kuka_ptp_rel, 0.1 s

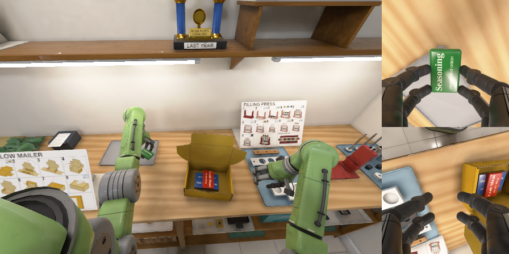R joints 10 -22 88 54 84 -153 -33, 492 -194 166, 11 29 -95, -13 95 27, 37, tips 19 -27 146, 18 26 146, -18 26 146, -18 -26 146. L joints 23 6 78 19 43 -127 4, 538 404 110, 0 5 -100, -95 30 1, 42, tips 18 28 146, 18 -30 146, -18 -30 146, -18 29 146. Torso joints 712. Base. Camera 115 23 746, 72 19 -67, 26 -97 0

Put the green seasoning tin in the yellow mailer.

R: PTP_REL {A1 -0.01, A2 0.06, A3 -0.04, A4 -0.03, A5 -0.02, A6 0.02, A7 -0.01}
R: GRIP(36.6)
L: PTP_REL {A1 -0.93, A2 -3.32, A3 2.68, A4 1.29, A5 1.33, A6 -1.95, A7 -3.73}
L: GRIP(27.1)
